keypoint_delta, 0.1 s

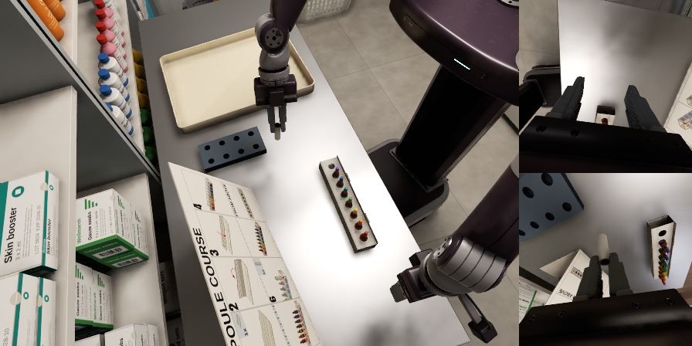R -12 636 486, 1 94 -35, 100 2 7, 15. L 242 672 99, 0 100 -1, -97 0 -25, 62. Base. Camera 794, -8 87 48, 100 9 0

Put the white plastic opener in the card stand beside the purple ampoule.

R544498480516500499506499504 L500500500 B500500500
